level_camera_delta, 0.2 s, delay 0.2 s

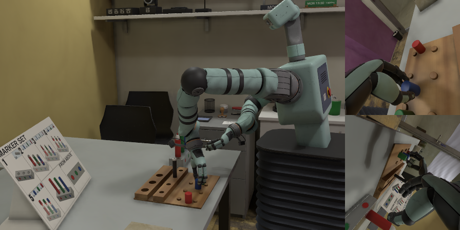R 139 514 1534, -92 34 19, -20 0 -98, 44, tips 13 11 104, 20 67 105, 6 68 105. L 81 569 1297, 0 100 0, -42 0 91, 19, tips 13 -23 105, 21 -55 105, 5 -53 106. Base. Camera 610, -1 24 97, 100 3 0

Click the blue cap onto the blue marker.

R500500500500500500501t500500500i500500500m500500500 L499438512500492500485t501493499i499503499m500505498 B500500500
